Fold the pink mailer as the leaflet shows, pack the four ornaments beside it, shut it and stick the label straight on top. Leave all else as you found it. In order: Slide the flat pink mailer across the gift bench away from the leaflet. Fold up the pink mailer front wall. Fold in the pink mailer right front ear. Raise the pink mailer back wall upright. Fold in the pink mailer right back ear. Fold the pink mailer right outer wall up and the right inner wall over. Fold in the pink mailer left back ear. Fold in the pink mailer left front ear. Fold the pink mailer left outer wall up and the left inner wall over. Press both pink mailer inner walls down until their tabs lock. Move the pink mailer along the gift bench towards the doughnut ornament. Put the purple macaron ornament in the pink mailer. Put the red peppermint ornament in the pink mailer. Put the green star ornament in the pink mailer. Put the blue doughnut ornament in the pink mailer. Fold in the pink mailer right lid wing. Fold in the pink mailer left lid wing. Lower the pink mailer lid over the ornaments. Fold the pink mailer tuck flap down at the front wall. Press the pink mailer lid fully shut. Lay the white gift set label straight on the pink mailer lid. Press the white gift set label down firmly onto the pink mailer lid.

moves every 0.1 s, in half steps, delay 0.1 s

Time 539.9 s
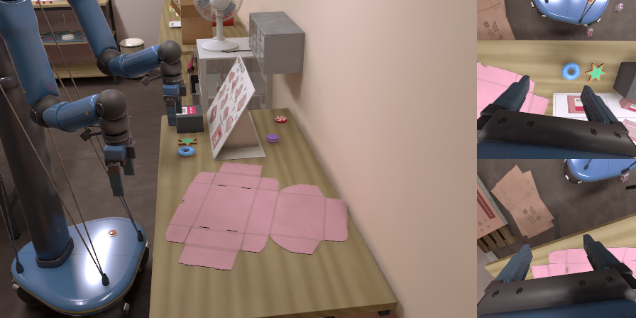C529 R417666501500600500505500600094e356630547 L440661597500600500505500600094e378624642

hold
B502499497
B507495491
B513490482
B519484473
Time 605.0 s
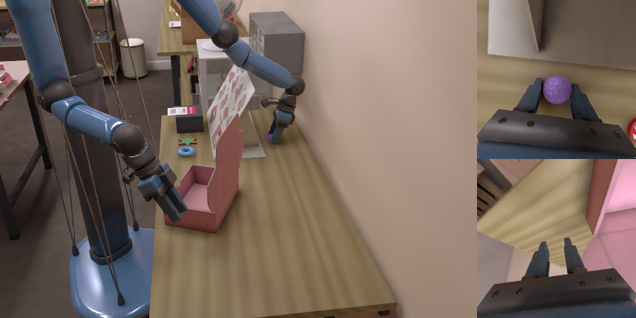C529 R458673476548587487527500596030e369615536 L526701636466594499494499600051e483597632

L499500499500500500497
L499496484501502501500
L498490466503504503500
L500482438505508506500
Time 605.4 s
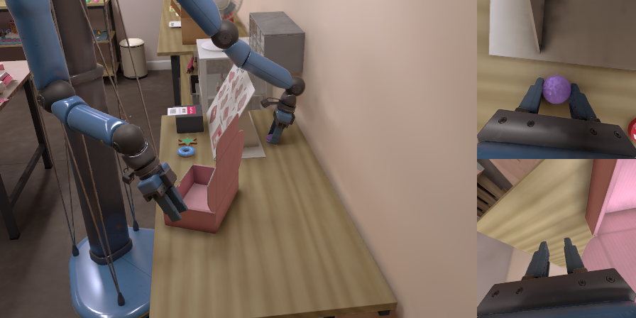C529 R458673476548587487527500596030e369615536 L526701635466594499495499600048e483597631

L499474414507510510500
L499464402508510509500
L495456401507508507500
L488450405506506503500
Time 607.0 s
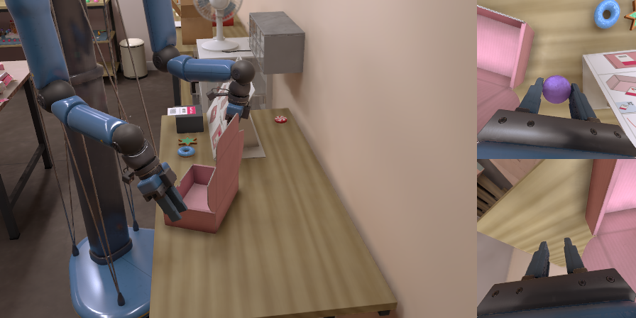C529 R458673476548587487527500596030e369615536 L484671578481598498516505599048e431616625

L442524414503512503500
L450524405503510503500
L450518402504510504500
L451512403504510504500
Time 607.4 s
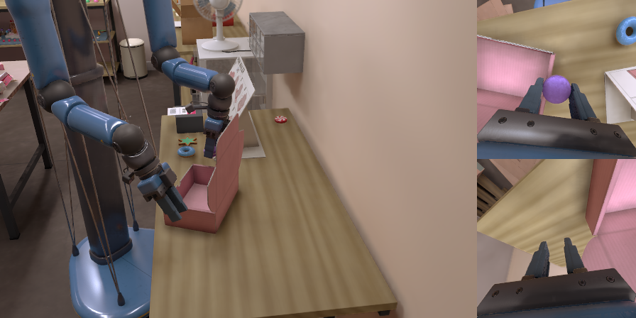C529 R458673476548587487527500596030e369615536 L472675562481598501523503597048e433616621

L453508402503510503500
L454518403503510503500
L458536411501510504500
L471564437501506504500
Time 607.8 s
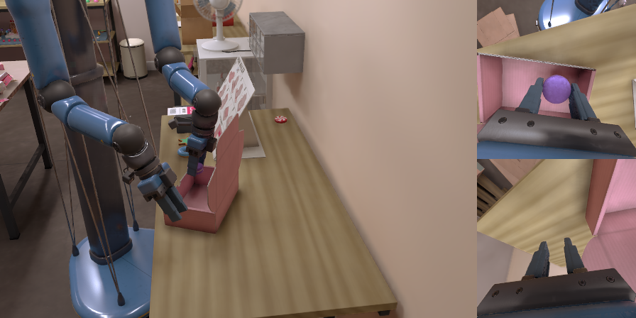C529 R458673476548587487527500596030e369615536 L460679538479598507532500595048e438612606

L487588466
L496584487
L500566497497500500512
L501538501
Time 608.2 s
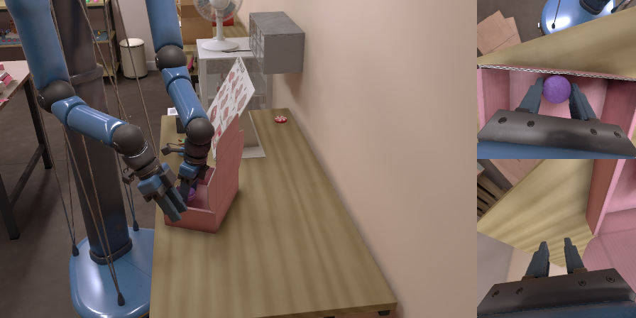C529 R458673476548587487527500596030e369615536 L455695529477597509535499594048e442607592

hold
hold
L500500500
hold
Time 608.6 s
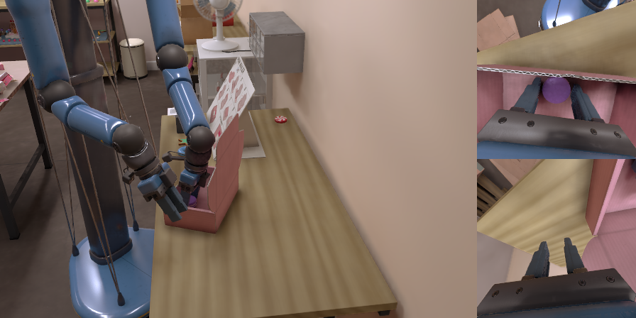C529 R458673476548587487527500596030e369615536 L455700529477597508535500594060e442606590

hold
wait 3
L501500499
hold
hold
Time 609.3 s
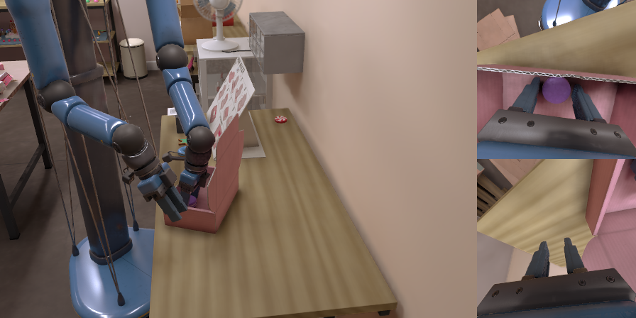C529 R458673476548587487527500596030e369615536 L455700529477597508535500594060e443606590

hold
L500452503
L503406506500502500500
L512400524499506499500
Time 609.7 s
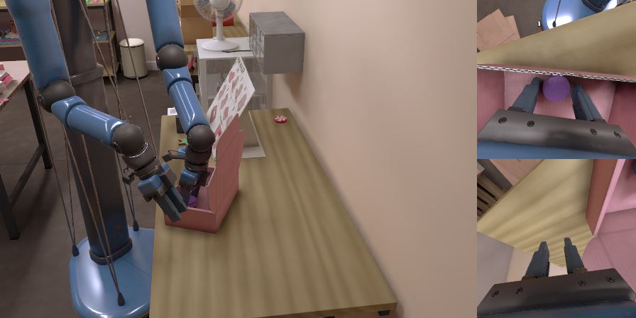C529 R458673476548587487527500596030e369615536 L456696528477597508535500594060e442607592

L522414548497510497500
L534434569495514494500
L544452585492518491516
L550468592492520491500
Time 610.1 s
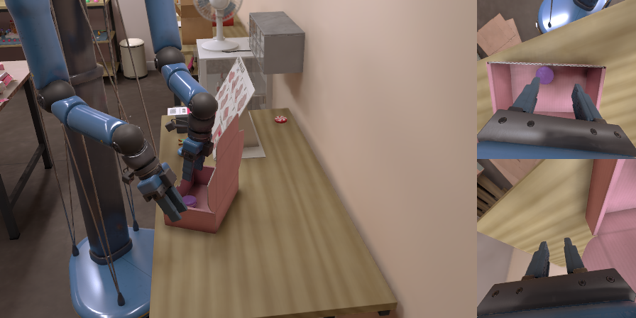C529 R458673476548587487527500596030e369615536 L459678535480598507540502592060e438613606

L552474594492522491500
L557476591492522491500
L563474586492522491500
L572472578495524491500
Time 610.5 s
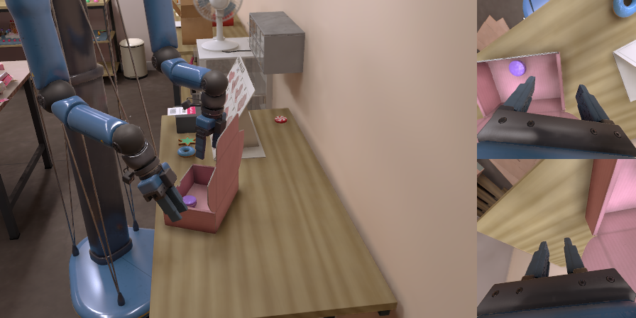C529 R458673476548587487527500596030e369615536 L472670558488599501555506583076e432616621

L579470571497524491500
L585474563499522493500
L591480560499520496500
L594486557499520501500
